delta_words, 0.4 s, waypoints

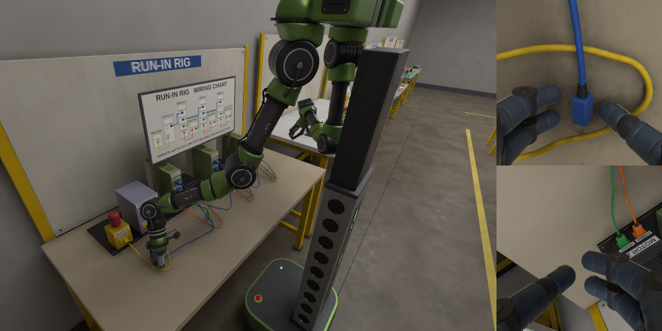R 316 599 1427, -38 91 18, -85 -26 -46, 6, tips 0 -12 146, 12 11 146, -12 11 147. L -323 821 649, -21 97 12, 52 22 -82, 31, tips 0 25 145, 12 -23 147, -12 -23 147. Base. Camera 843, 2 50 87, 100 -5 0

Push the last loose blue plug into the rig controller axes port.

R right 0 open 1t500500500i500500501m500500499 L right 2 down 4 tipnear 7 ccw 3 tipright 3 open 4t500504501i500500500m500501500 B500500500
